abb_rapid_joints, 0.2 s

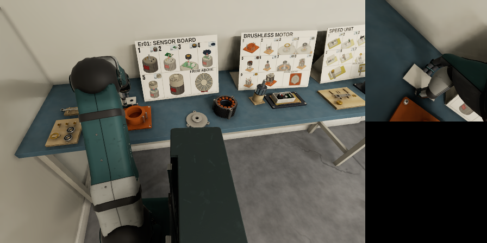R joints 78 38 91 14 5, 215 -636 15, 5 0 -100, 14 -99 0, 51, tips 15 14 124, 24 80 125, 7 80 125. Torso joints 490. Base. Head -92 48. Camera -63 94 641, -2 -67 -74, -100 4 0
MoveAbsJ [77.9,38.3,90.8,13.6,5.0], vmax, fine, tool0;
g_MoveTo 50.6;
Set_thumb [15.1,14.1,124.3];
Set_index [23.5,79.7,125.4];
Set_middle [6.6,79.7,125.2];
Set_torso [490.2];
Set_base [0.0,0.0,0.0];
Set_head [-92.1,47.9];

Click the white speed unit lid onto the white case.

MoveAbsJ [77.9,38.1,90.8,13.8,5.0], vmax, fine, tool0;
g_MoveTo 36.6;
Set_thumb [15.1,23.1,123.4];
Set_index [23.5,75.7,124.4];
Set_middle [6.6,74.7,124.2];
Set_base [0.1,0.0,0.0];
Set_head [-92.0,48.0];
